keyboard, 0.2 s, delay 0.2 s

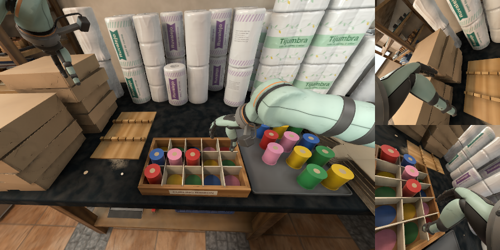R 90 328 296, 0 100 0, -62 0 79, 60, tips 13 3 104, 18 75 106, 3 76 105. L -344 147 402, 0 100 0, 72 0 -70, 81, tips 12 10 103, 18 -89 104, 3 -90 105. Base. Head 14 29. Camera 449, -3 65 76, 100 5 0

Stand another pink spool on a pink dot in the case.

R> d48 w2 e1
